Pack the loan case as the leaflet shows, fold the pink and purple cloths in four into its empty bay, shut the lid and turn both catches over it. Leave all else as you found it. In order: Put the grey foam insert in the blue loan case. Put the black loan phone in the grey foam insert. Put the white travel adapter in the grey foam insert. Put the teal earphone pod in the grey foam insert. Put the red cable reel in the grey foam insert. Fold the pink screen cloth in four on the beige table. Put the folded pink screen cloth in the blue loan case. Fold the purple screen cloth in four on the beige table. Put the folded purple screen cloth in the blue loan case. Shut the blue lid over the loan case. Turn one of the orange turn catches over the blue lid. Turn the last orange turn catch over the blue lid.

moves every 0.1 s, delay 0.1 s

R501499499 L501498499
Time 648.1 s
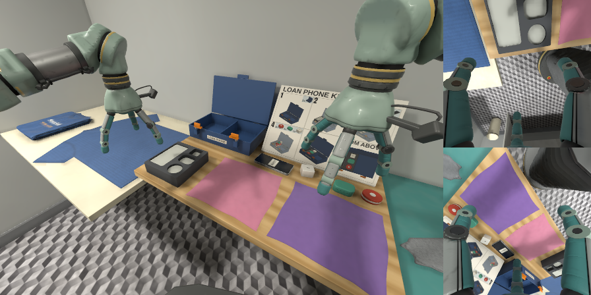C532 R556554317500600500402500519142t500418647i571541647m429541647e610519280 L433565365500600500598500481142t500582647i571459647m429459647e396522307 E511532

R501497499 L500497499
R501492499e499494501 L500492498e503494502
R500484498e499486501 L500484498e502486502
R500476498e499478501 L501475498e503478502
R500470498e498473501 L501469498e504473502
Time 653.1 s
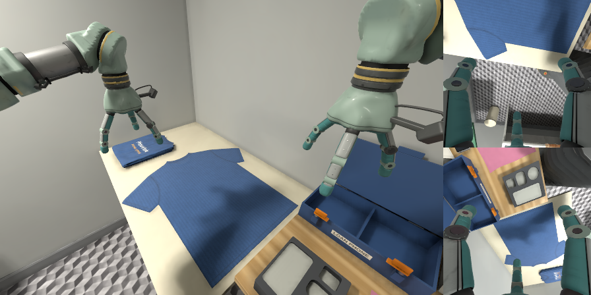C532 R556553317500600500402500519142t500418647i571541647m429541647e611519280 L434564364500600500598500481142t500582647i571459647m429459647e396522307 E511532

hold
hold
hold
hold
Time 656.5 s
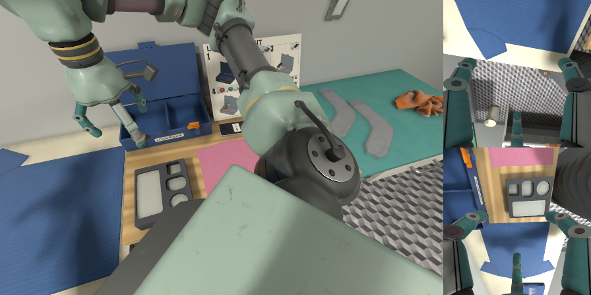C552 R448573317500600500476501403108t500436647i552530647m448530647e499529362 L347557223500600500556500583142t500582647i571459647m429459647e385514166 E444552

R523560498500477500500t500508500i490494500m510494500
R523560499500477500500t500508500i490494500m510494500
R523560499500477500500t500508500i490494500m510494500
R522558499499478500500t500508500i490494500m510494500
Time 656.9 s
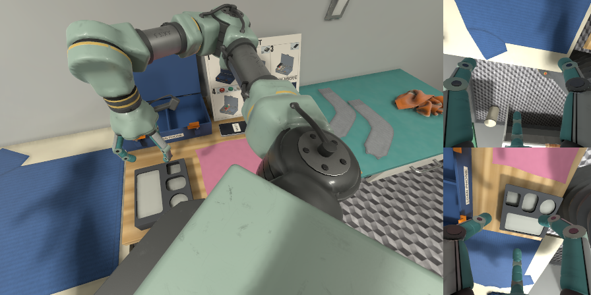C552 R455594317500600501503501400084t500445647i541524647m459524647e505542365 L347557223500600500556500583142t500582647i571459647m429459647e385514166 E444552

R519555499500481500500t500508500i489494500m511494500
R514546499500487501500t500512500i489494500m511494500
R509536499500492501500t500512500i489494500m511494500
R504522499t500512500i490494500m510494500
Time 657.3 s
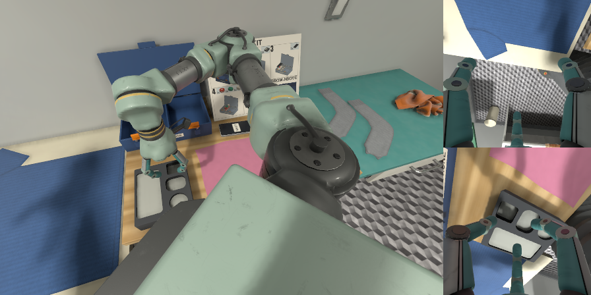C552 R461613317500600500526500404059t500455647i529517647m471517647e510553367 L346557223500600500556500583142t500582647i571459647m429459647e385514166 E444552

R502510499t500512500i495497500m505497500
Rt500512500i496497500m504497500
Rt500512500
Rt500507497i487493495m512493495
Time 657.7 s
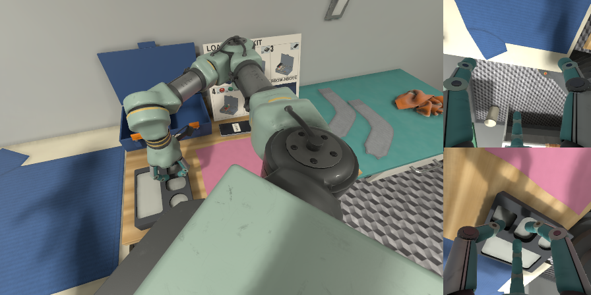C552 R462619317499600500529500404035t500470647i521512647m480512647e511557367 L346557223500600500556500583142t500582647i571459647m429459647e385514166 E444552

Rt500503500i499500500m501500500
Rt500502500i501501500m499501500
hold
R501498499
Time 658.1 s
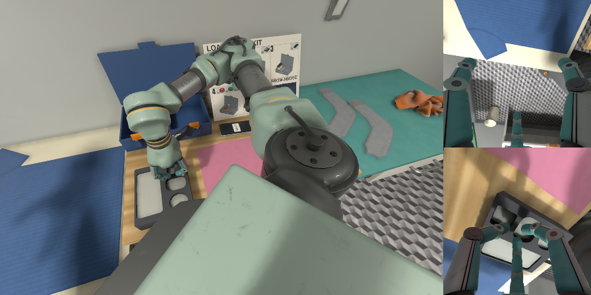C552 R462619317499600500529500404024t500477646i516509646m484509646e511557367 L346557223500600500556500583142t500582647i571459647m429459647e385514166 E444552

hold
R502498499
hold
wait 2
R500507500
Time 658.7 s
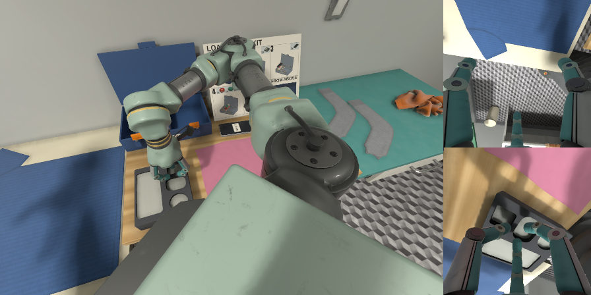C552 R462618316499600500529500404027t500479646i519511646m481511646e511556367 L346557223500600500556500583142t500582647i571459647m429459647e385514166 E444552

R500515500500500499500
R500521500
R500520500
R501513500
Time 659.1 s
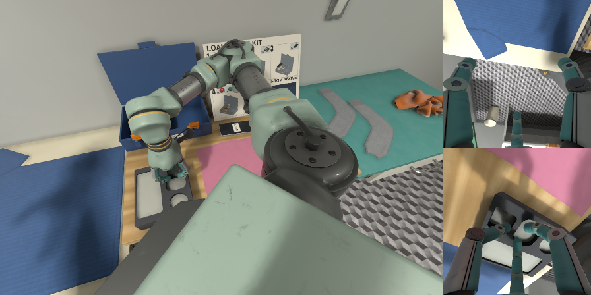C552 R462622317500600500529500404027t500479646i519511646m481511646e511559367 L346557223500600500556500583142t500582647i571459647m429459647e385514166 E444552

hold
hold
hold
Rm498500501
Ri502500501
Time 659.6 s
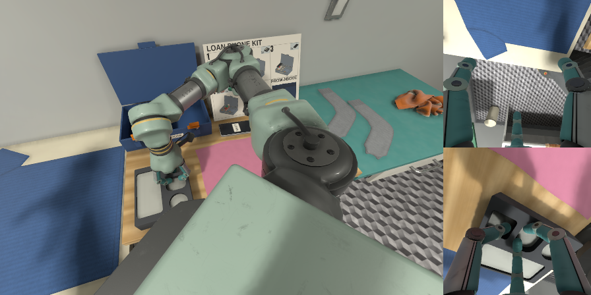C552 R462626317500600500529500404025t500479646i517511646m483511646e511561367 L346557223500600500556500583142t500582647i571459647m429459647e385514166 E444552

Rt500504500i497498501m502498501
Rm503498501
Rt500504500i497498500m504498500
Rt500504500i496497500m505497500
Rt500504500i495497500m505497500
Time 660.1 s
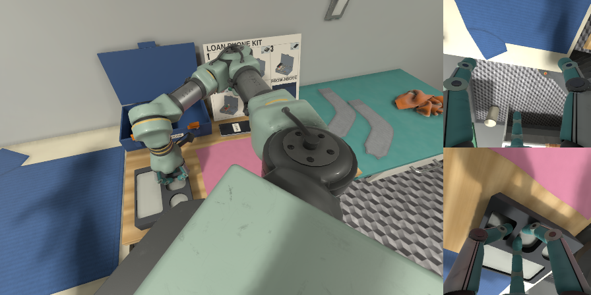C552 R462626317500600500529500404018t500483646i515509647m486509647e511561367 L346557223500600500556500583142t500582647i571459647m429459647e385514166 E444552

Rt500499500
Rt500499500i500500499m505496500
R501500500i501500499m506496499
Rm506496499
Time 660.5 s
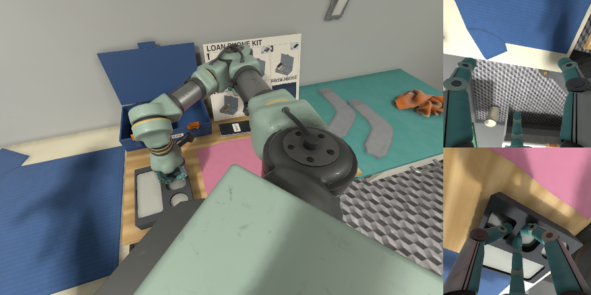C552 R462626317500600500529500404014t500482647i512507647m489507648e511561367 L346557223500600500556500583142t500582647i571459647m429459647e385514166 E444552

Rm506496499
Rt500507497i493496497m508494495
Rt500521489i477487485m523486482
Rt500531480i466480470m533480466
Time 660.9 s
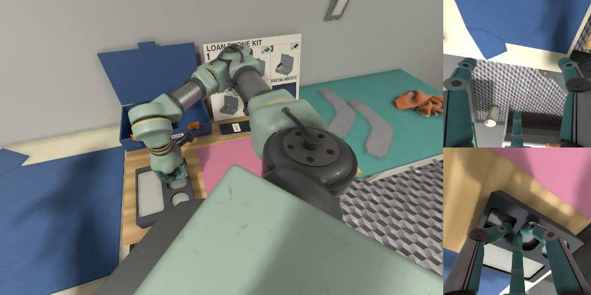C552 R462626317500600500529500404009t500482647i510506645m494505647e511561367 L346557223500600500556500583142t500582647i571459647m429459647e385514166 E444552

Rt500533477i468480468m535478461
R501491499t500532478m534478463
R501477499t500531479m533478464
R501460499
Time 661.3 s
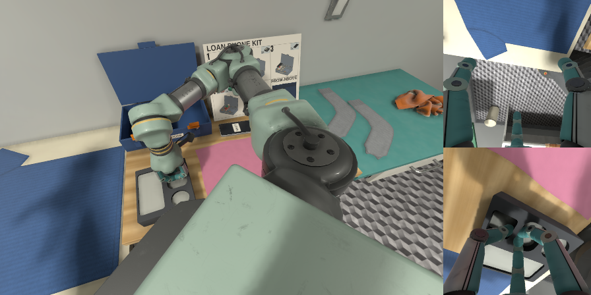C552 R462625317500600500529500404003t500485645i506505643m496505645e511561367 L346557223500600500556500583142t500582647i571459647m429459647e385514166 E444552

R501445500
R501436501
R500431503
R495440514
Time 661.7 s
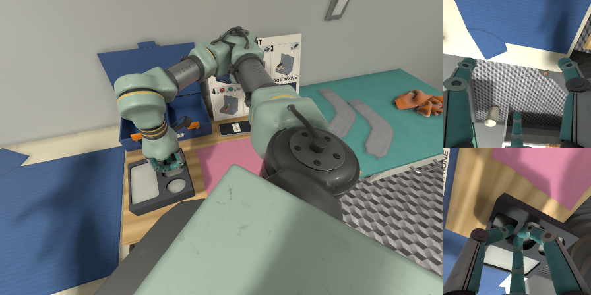C552 R462607317500600500529500404002t500486645i506504643m496504645e511552367 L346557223500600500556500583142t500582647i571459647m429459647e385514166 E444552

R488456531
R481475548
R476489559
R475497564
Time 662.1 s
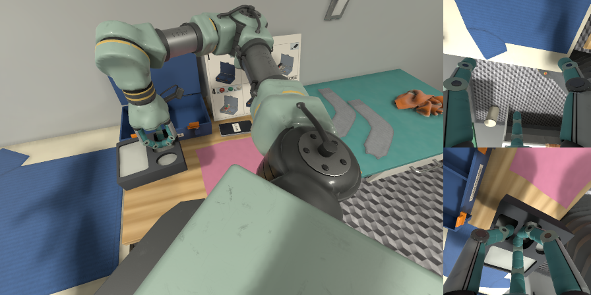C552 R457593328501600500529500404001t500486645i506503643m497504645e514541368 L346557223500600500556500583142t500582647i571459647m429459647e385514166 E444552

R474500565500501500500
R475501564
R474500563500500500500
R474500563500500500500
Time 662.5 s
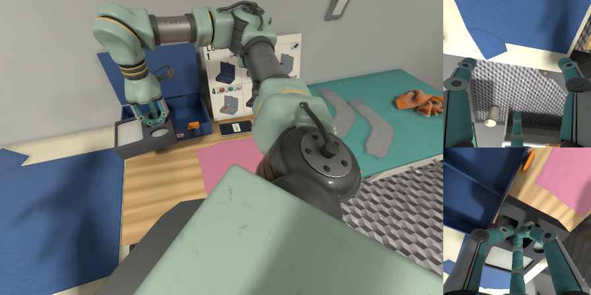C552 R448593349501600499528498404001t500487645i506503643m497504645e516540367 L346557223500600500556500583142t500582647i571459647m429459647e385514166 E444552

R474499564
R474500564
R474500563
R475505559
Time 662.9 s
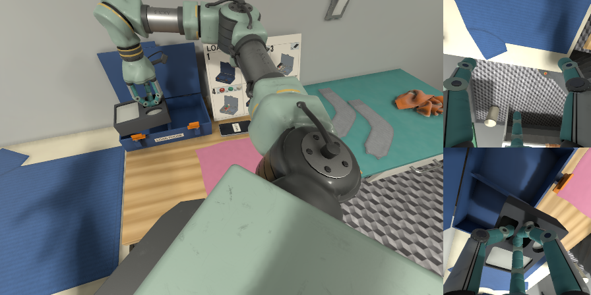C552 R439594371501600498528497404000t500487645i506503643m497503645e510539366 L347557223500600500556500583142t500582647i571459647m429459647e385514166 E444552

R478514552501500500500
R484524539
R491530522
R497526508
